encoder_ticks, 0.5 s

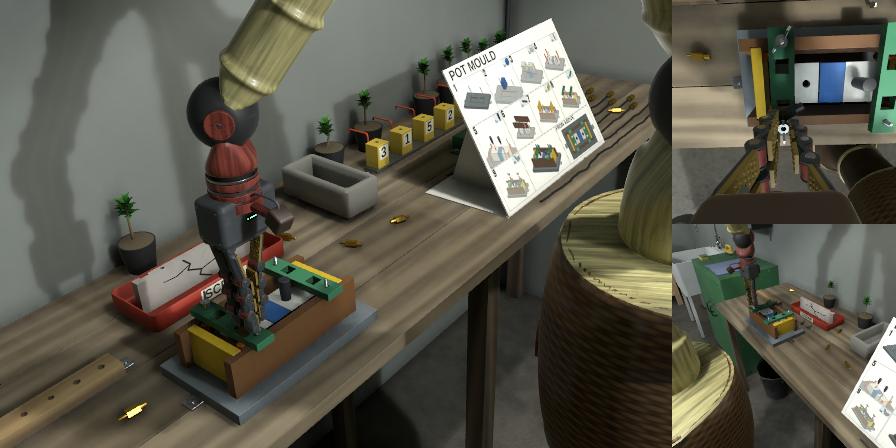R joints -21 18 32 92 0 37 42, 556 199 126, 1 0 -100, -36 -93 -1, 11. Torso joints 247. Camera 144 901 693, 32 -81 -49, -94 -33 -7
1813,2254,2407,3096,2049,2473,2521,11,247

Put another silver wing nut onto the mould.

1812,2247,2404,3100,2046,2484,2525,0,246
